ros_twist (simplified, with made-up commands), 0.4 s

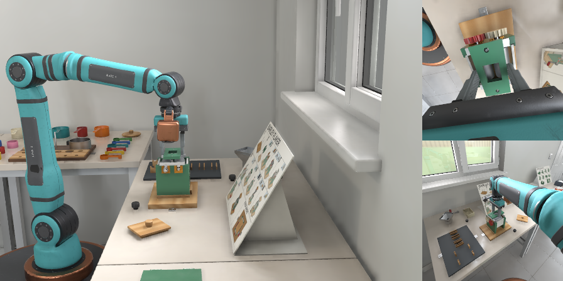R 561 -30 155, 0 0 -100, 96 26 0, 55. Camera 1094 -1551 586, -25 94 -24, 97 25 -2

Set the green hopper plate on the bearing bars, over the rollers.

twist: {linear: {x: -0.001, y: 0.001, z: -0.022}, angular: {x: 0.00, y: 0.00, z: 0.00}}
gripper: {position: 0.045}
